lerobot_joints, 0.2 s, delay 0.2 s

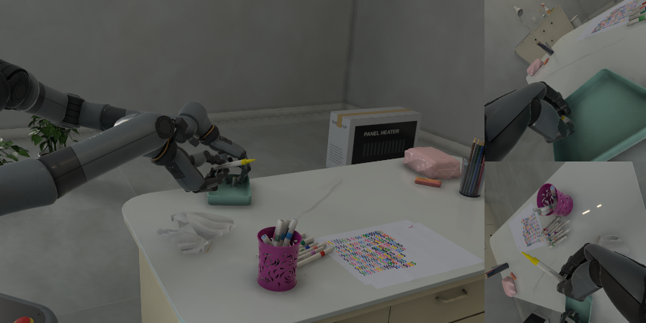R joints 72 5 -57 70 -135 50 -4, 559 328 179, 36 93 -7, 33 -20 -93, 5, tips 17 35 124, 24 57 125, 6 57 125, -13 51 121. L joints -19 63 14 98 45 -49 25, 474 638 28, 6 9 -99, -92 -39 -9, 16, tips 17 -31 124, 25 -63 124, 6 -64 125, -13 -41 66. Torso joints 257. Camera 955 -645 557, -32 89 -33, 94 34 3
{"right_j1.pos": 71.7, "right_j2.pos": 5.3, "right_j3.pos": -56.9, "right_j4.pos": 70.1, "right_j5.pos": -135.1, "right_j6.pos": 50.5, "right_j7.pos": -4.4, "right_grip.pos": 5, "right_thumb_x.pos": 16.8, "right_thumb_y.pos": 35.3, "right_thumb_z.pos": 123.7, "right_index_x.pos": 24.3, "right_index_y.pos": 56.5, "right_index_z.pos": 124.6, "right_middle_x.pos": 5.6, "right_middle_y.pos": 57.5, "right_middle_z.pos": 124.6, "right_ring_x.pos": -12.9, "right_ring_y.pos": 51.3, "right_ring_z.pos": 121.4, "left_j1.pos": -18.9, "left_j2.pos": 63.1, "left_j3.pos": 13.8, "left_j4.pos": 98.0, "left_j5.pos": 44.7, "left_j6.pos": -49.5, "left_j7.pos": 25.4, "left_grip.pos": 17, "left_thumb_x.pos": 17.0, "left_thumb_y.pos": -30.8, "left_thumb_z.pos": 123.6, "left_index_x.pos": 25.0, "left_index_y.pos": -63.2, "left_index_z.pos": 124.4, "left_middle_x.pos": 5.6, "left_middle_y.pos": -63.7, "left_middle_z.pos": 124.9, "left_ring_x.pos": -13.1, "left_ring_y.pos": -40.6, "left_ring_z.pos": 66.2, "t1.pos": 256.6}

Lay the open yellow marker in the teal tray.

{"right_j1.pos": 71.7, "right_j2.pos": 5.4, "right_j3.pos": -56.9, "right_j4.pos": 70.2, "right_j5.pos": -135.2, "right_j6.pos": 50.4, "right_j7.pos": -4.3, "right_grip.pos": 0, "right_thumb_x.pos": 19.0, "right_thumb_y.pos": 44.8, "right_thumb_z.pos": 120.3, "right_index_x.pos": 23.4, "right_index_y.pos": 50.0, "right_index_z.pos": 122.8, "right_middle_x.pos": 5.6, "right_middle_y.pos": 54.2, "right_middle_z.pos": 123.3, "right_ring_x.pos": -12.5, "right_ring_y.pos": 51.3, "right_ring_z.pos": 121.4, "left_j1.pos": -20.0, "left_j2.pos": 65.5, "left_j3.pos": 17.9, "left_j4.pos": 101.5, "left_j5.pos": 47.3, "left_j6.pos": -53.9, "left_j7.pos": 26.1, "left_grip.pos": 18, "left_thumb_x.pos": 17.0, "left_thumb_y.pos": -29.2, "left_thumb_z.pos": 123.6, "left_index_x.pos": 25.2, "left_index_y.pos": -64.8, "left_index_z.pos": 124.4, "left_middle_x.pos": 5.6, "left_middle_y.pos": -64.7, "left_middle_z.pos": 124.9, "left_ring_x.pos": -13.2, "left_ring_y.pos": -40.6, "left_ring_z.pos": 66.4, "t1.pos": 256.7}
